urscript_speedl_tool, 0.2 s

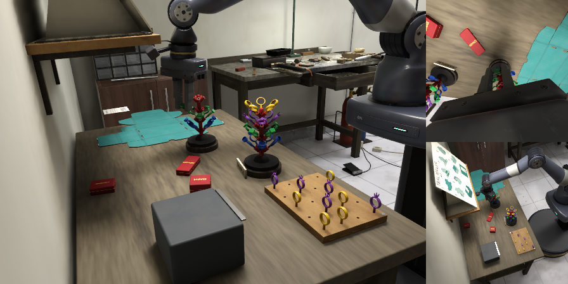R -88 210 812, -8 100 2, -81 -8 58, 21. Base. Camera 1151, -2 36 93, 100 6 0

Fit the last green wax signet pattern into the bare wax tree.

speedl(in_tool([-0.058, 0.088, 0.039, 0.22, -0.19, 1.56]), a=5)
rq_move(208)
set_base([0.000, 0.000, 0.00])
